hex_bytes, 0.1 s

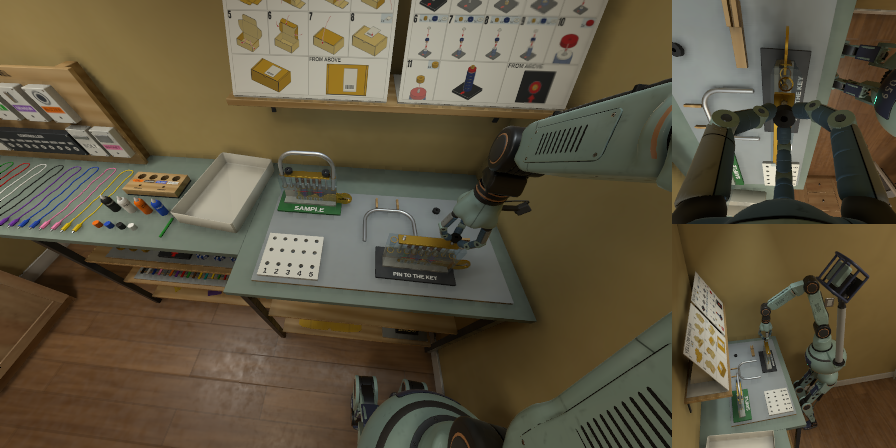R 305 473 316, 0 100 1, -55 1 -84, 20, tips 0 -18 146, 16 9 145, -15 9 145. Base. Camera 665, 0 80 60, 100 0 0

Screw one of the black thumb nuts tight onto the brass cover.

8087FB819800800800F69800800800800800800800800800800800800
